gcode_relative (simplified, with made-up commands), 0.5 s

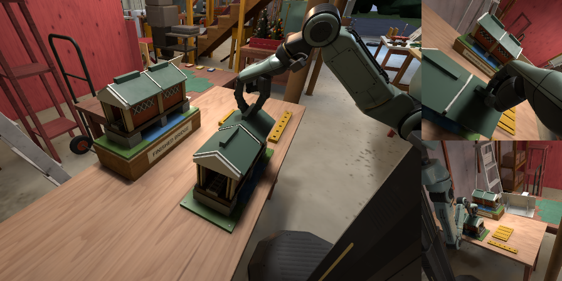R 171 383 232, 7 -1 -100, 46 89 2, 11, tips 20 41 149, 30 71 150, 8 71 150, -13 52 67. Base. Camera -385 478 508, 81 4 -59, 6 -100 2

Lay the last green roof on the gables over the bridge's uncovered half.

G91 G1 X-1.4 Y0.3 Z-3.4 A0.7 B1.1 C0.0 S0.0
